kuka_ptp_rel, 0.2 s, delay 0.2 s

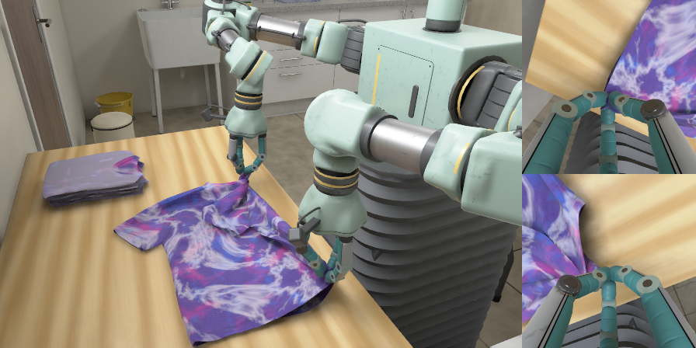R joints 103 42 -105 136 -123 95 35, 375 -165 60, 12 0 -99, -86 -50 -10, 0, tips 0 -4 147, 5 4 148, -11 6 145. L joints 104 52 -103 132 -115 100 18, 369 221 75, 0 0 -100, 87 -50 0, 3, tips 0 8 147, 7 -7 148, -9 -7 147. Torso joints 264. Base. Camera 637 631 509, -32 -81 -49, -93 36 0

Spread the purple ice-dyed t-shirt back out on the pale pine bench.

R: PTP_REL {A1 -0.96, A2 0.00, A3 -0.52, A4 1.56, A5 -1.82, A6 0.16, A7 1.77}
R: GRIP(25.0)
L: PTP_REL {A1 -1.19, A2 -0.05, A3 -0.46, A4 0.40, A5 -1.22, A6 -0.74, A7 0.93}
L: GRIP(24.2)
